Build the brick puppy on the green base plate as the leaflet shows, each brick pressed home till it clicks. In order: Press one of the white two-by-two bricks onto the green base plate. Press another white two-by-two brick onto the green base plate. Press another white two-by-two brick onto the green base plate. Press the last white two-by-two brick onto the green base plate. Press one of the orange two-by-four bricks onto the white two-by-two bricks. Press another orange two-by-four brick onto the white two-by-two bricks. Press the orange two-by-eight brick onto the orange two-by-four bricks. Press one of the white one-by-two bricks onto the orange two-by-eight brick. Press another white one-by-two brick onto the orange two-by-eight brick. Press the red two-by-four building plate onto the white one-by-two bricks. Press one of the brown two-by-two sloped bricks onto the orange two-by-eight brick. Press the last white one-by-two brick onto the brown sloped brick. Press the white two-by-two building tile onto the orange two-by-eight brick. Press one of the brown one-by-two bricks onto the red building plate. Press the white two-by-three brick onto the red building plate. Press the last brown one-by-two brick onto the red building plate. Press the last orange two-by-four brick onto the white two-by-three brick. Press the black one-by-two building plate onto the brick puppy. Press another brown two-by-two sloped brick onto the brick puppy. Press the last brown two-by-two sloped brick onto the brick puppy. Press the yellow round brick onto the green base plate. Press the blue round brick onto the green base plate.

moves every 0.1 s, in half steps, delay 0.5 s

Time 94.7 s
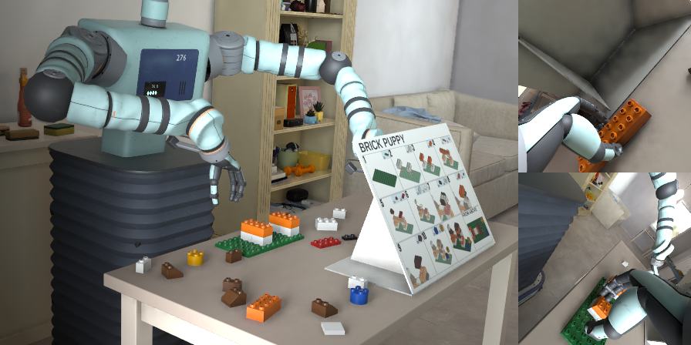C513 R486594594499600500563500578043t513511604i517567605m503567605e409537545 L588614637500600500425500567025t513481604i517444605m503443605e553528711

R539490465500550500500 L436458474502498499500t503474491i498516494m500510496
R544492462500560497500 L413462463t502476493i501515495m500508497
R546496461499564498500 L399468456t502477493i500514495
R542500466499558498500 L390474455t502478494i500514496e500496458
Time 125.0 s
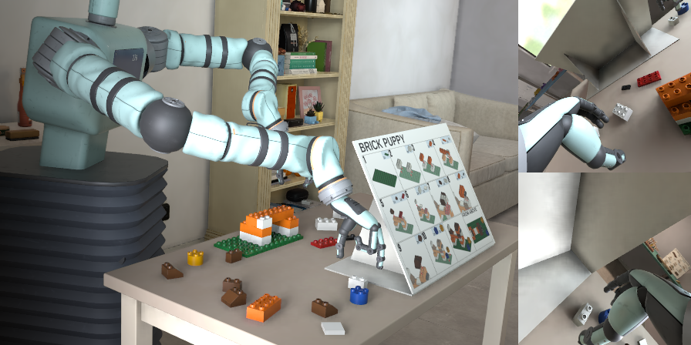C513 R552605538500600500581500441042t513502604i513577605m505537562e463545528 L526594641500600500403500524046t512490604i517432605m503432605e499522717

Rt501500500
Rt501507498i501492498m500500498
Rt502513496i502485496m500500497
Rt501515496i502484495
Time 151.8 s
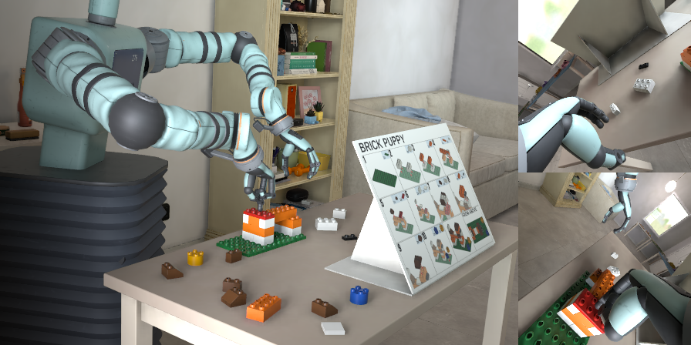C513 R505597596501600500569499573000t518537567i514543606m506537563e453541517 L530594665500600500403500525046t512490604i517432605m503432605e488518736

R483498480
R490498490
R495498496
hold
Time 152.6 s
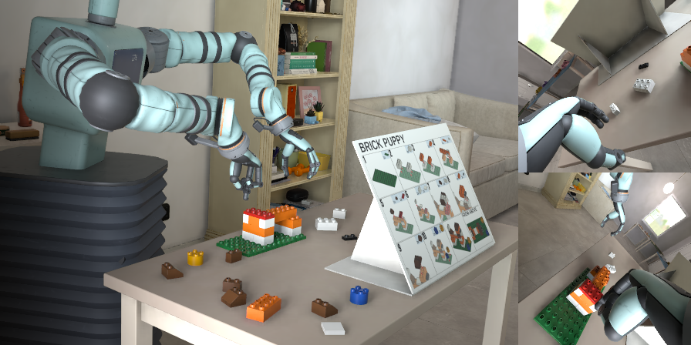C513 R498590587501600500569499573000t518537567i514540605m506537563e443533509 L530594665500600500403500525046t512490604i517432605m503432605e488518736

Rt496465536i501536502m498528539
Rt496456527i503534498m498548535
Rt497463511i504527496m498547521
Rt499478499m501526505
Rt499490498m501513499
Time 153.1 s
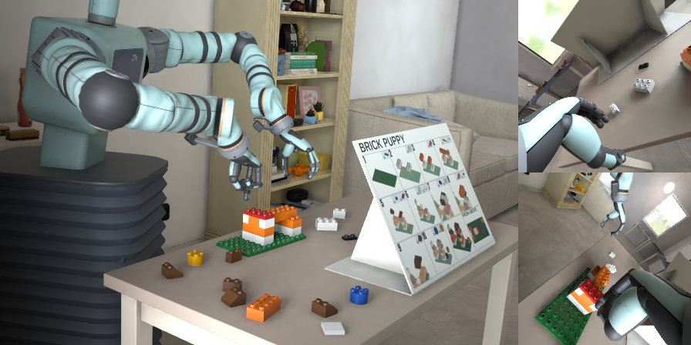C513 R498590587501600500569499573000t518538572i514546606m505537566e443533508 L530594665500600500403500525046t512490604i517432605m503432605e488518736

hold
Rm500504500
Rm500502500
R496498498t500506501i500497500m500496500
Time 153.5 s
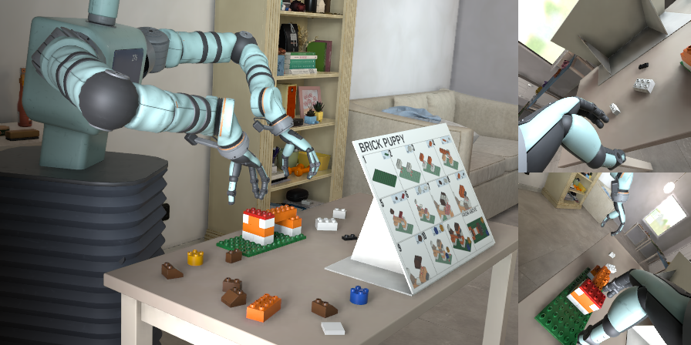C513 R498590587501600500569499573073t513496605i517583606m502582606e443533508 L530594665500600500403500525046t512490604i517432605m503432605e488518736

R486498488500494500500t500505501i500495500m500495500
R476500476500484500500t500505501m500494500
R465502464500474500500t500503500i500499499m500496500
R458504454500464500500
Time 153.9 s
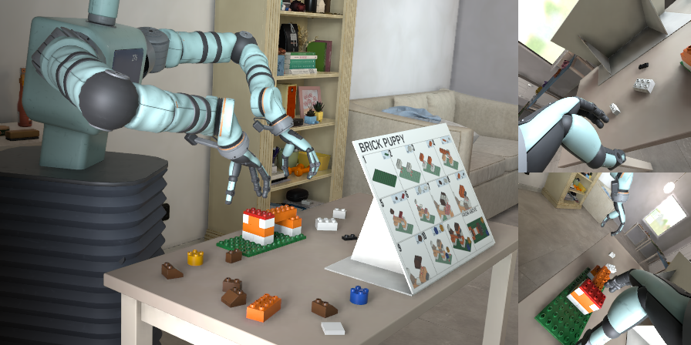C513 R498590587501600500569499573080t512489603i518588605m503589605e443533508 L530594665500600500403500525046t512490604i517432605m503432605e488518736

R453508443500454503500t500502500i500503498
R451510437500444503500t500503500i500506498m500499500
R450512435500438500500t500508501i500502499m500497500
R448512436500436500500t500500501i500502498m500499500
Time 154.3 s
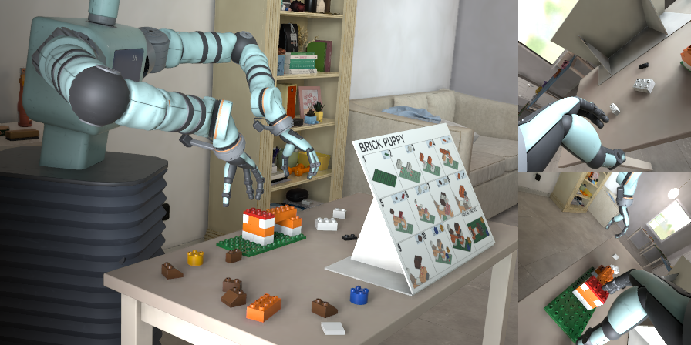C513 R493590581501600500560499580074t512495604i518580607m503583605e437529505 L530594665500600500403500525046t512490604i517432605m503432605e488518736

R447514435501436502500t500498500
R448518436500438503500m500501500
R453520443498442501500
R456520448498448501500
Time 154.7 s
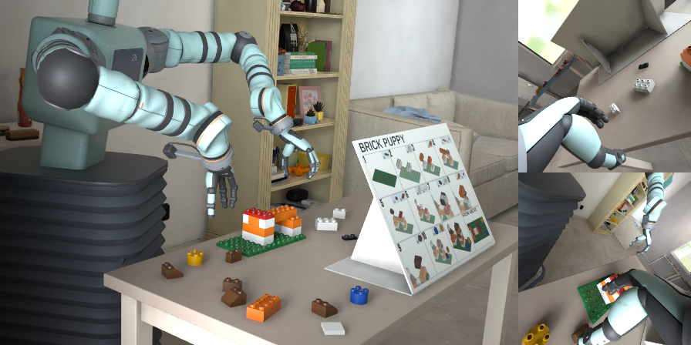C513 R484593570501600500529500596071t513498604i517580607m503582605e429525502 L530594665500600500403500525046t512490604i517432605m503432605e488518736

R463520455498460501500
R469518463498468501500
R476514473498478501500
R483510483498486501500
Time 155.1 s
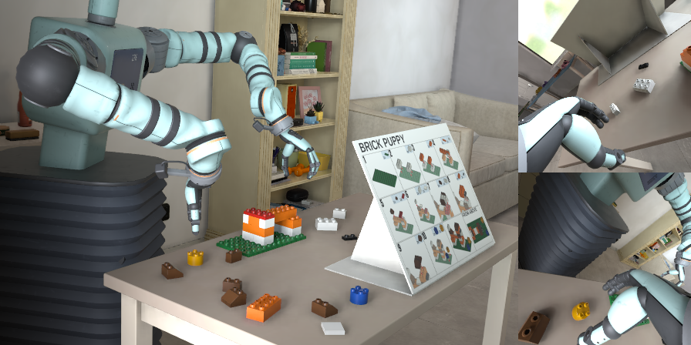C513 R473597555501600501482499598071t512497605i517581605m503581605e422524500 L530594665500600500403500525046t512490604i517432605m503432605e488518736

R491504491
hold
R498498501
hold
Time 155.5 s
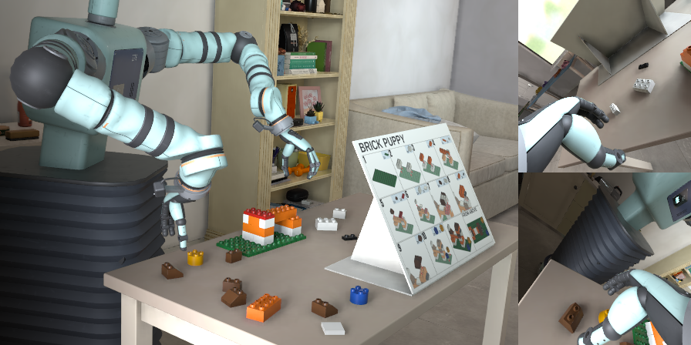C513 R465601546500600501454499589072t512497604i517581605m503582605e420525500 L530594665500600500403500525046t512490604i517432605m503432605e488518736

hold
R497512500t500506500i500493500m500494500
R497528500499502498500t500511500i500487500m500488500
R497538500t500512500i500487500m500488500
R497542500t500511500i500487500m500488500
R498536501t500511500i500488500m500488500
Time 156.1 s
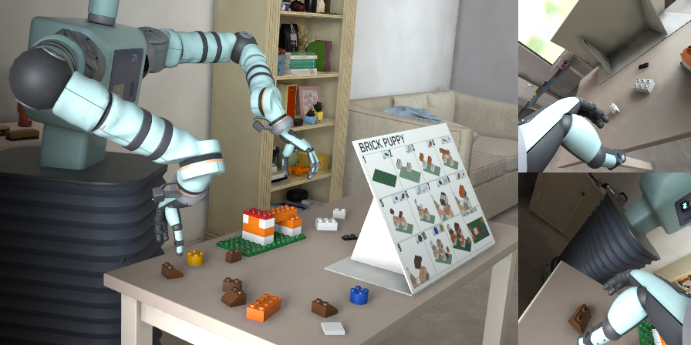C513 R464603544500600500451500587072t512497604i517582605m503582605e420525500 L530594665500600500403500525046t512490604i517432605m503432605e488518736

R498526501t500511500i500488500m500488500
Rt500510500i500493500m500489500
R498500501t500510500i500496500m500495500
Rt500499500i500499500m500501500
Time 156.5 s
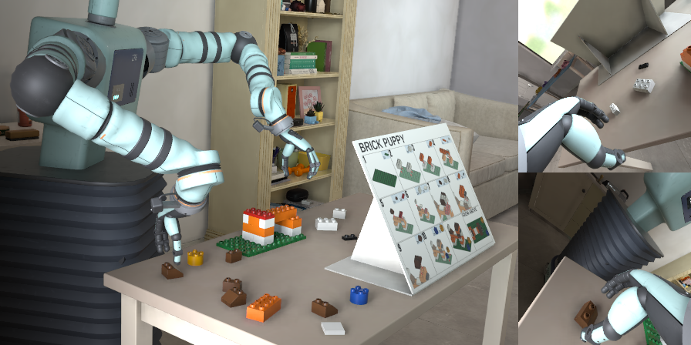C513 R464609544500600500452500587053t513505605i517571605m503572605e420529500 L530594665500600500403500525046t512490604i517432605m503432605e488518736

R498498501t501510497i500492498m500497498
Rt502521493i500485495m500493497
Rt503529489i500481493m500490496
R498494501500502500500t503527491m500491497
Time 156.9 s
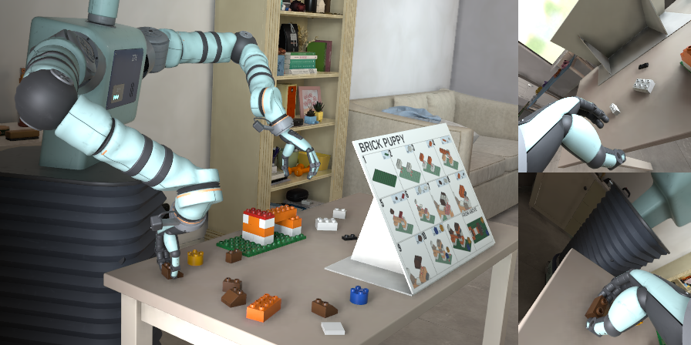C513 R463615544500600500452500587029t512517605i517558605m503559605e421533501 L530594665500600500403500525046t512490604i517432605m503432605e488518736

R500480503500506500500t503528490i499480493m500489497
R502466506500512500500
R509456516500526500500
R518450526500542500500
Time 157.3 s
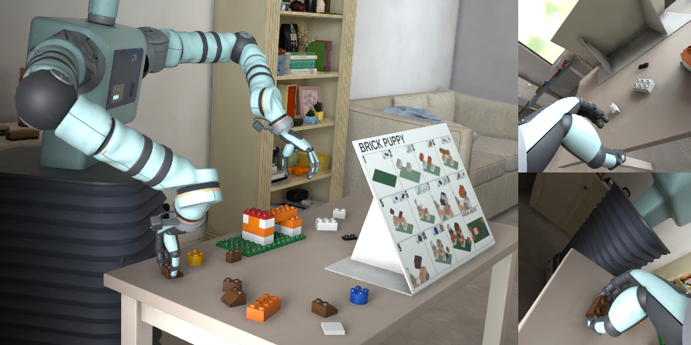C513 R463615544500600500452500587026t513518604i518557605m503558605e421533501 L530594665500600500403500525046t512490604i517432605m503432605e488518736

R531450541500556500500
R542454553500566500500e502472499
R549460559500570500500
R549466563500570500500
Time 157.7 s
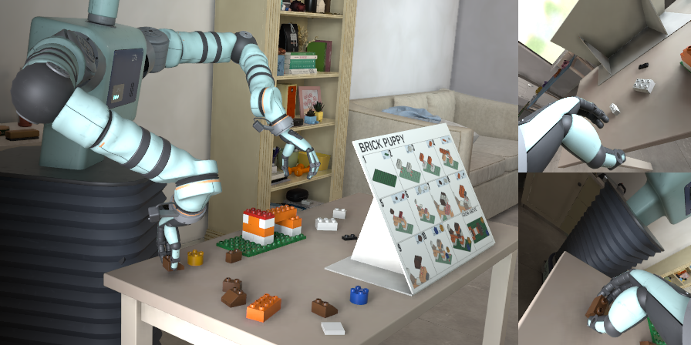C513 R464610545500600500459501591026t513519604i519557605m503557605e420530500 L530594665500600500403500525046t512490604i517432605m503432605e488518736

R551472566500570500500
R553474568500568497500
R554478570500568497500
R555480571500568497500
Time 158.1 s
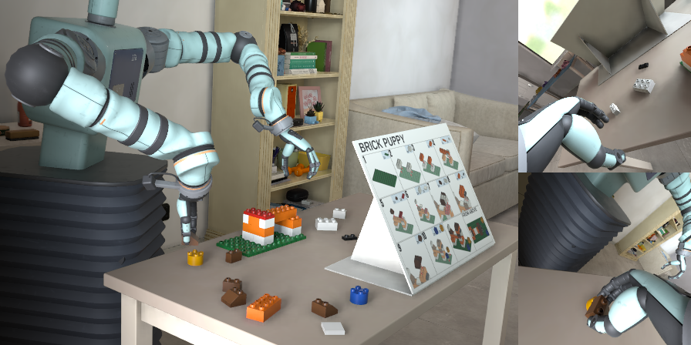C513 R472600554500600499502501600026t513519604i519557605m503557605e419524500 L530594665500600500403500525046t512490604i517432605m503432605e488518736

R556482573500570497500
R557484570500570497500
R558486569499570496500
R558488572499572496500
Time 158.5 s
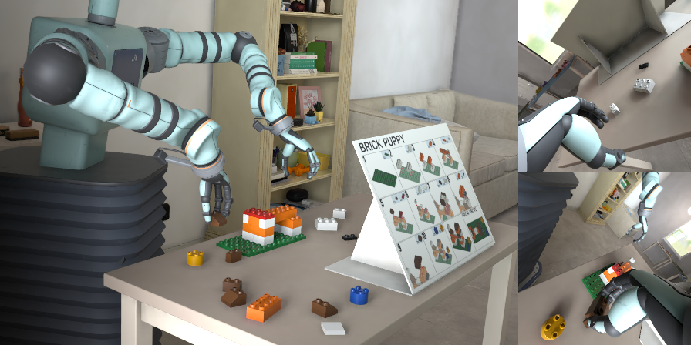C513 R484595569499600498553502585025t513519604i519556605m503557605e425523501 L530594665500600500403500525046t512490604i517432605m503432605e488518736

R557490570499572496500
R554492570498570497500
R552496571498570497500
R551498566498570497500
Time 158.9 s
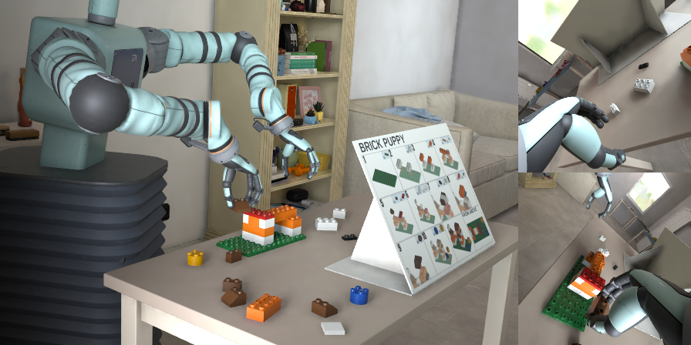C513 R497592584498600500588502547025t513519604i519556605m503557605e440534507 L530594665500600500403500525046t512490604i517432605m503432605e488518736

R547502560499568498500
R540506553499562498500
R528508539498554497500
R518512526498544497500
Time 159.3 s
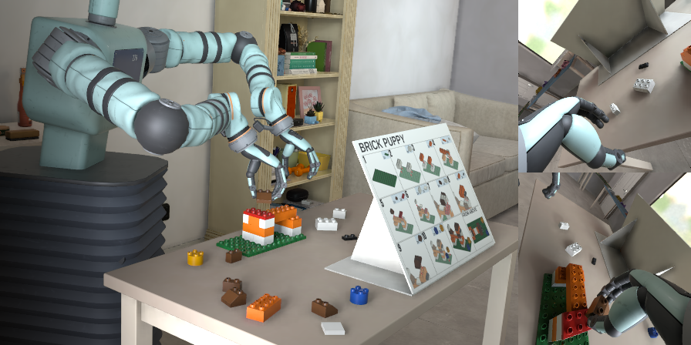C513 R511591601499600500599501487025t513519604i519556605m503557605e466546533 L530594665500600500403500525046t512490604i517432605m503432605e488518736

R508516514499528498500
R500516503500514500500
R497510500
hold
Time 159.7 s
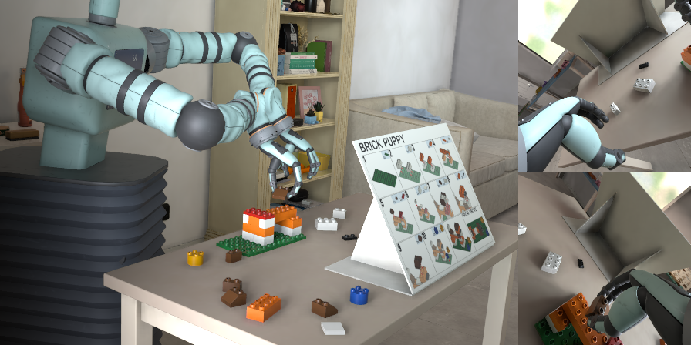C513 R520593612499600500585501447025t513519604i519556605m503557605e475547551 L530594665500600500403500525046t512490604i517432605m503432605e488518736

hold
hold
R500498500499500498500
R501498502
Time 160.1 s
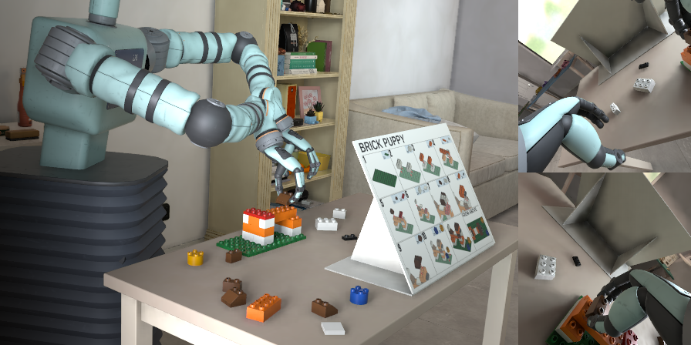C513 R522597615499600500573500432025t513519604i519556605m503557605e478548561 L530594665500600500403500525046t512490604i517432605m503432605e488518736

R501498502499500498500
R500498500
R500498500
hold
R497496500500500497500
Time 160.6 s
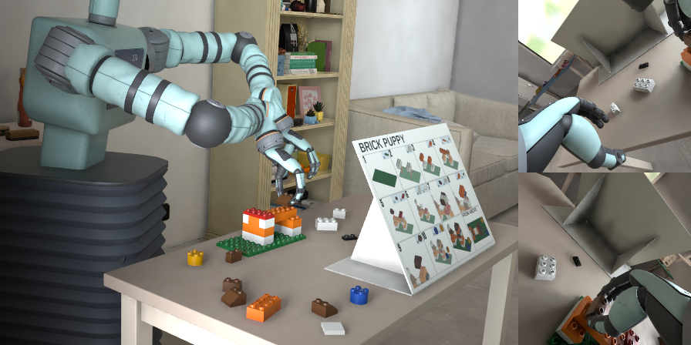C513 R522597615500600499573499432025t513519604i519556605m503557605e478548562 L530594665500600500403500525046t512490604i517432605m503432605e488518736

R496496498
R498498497500500500500
hold
R497496500
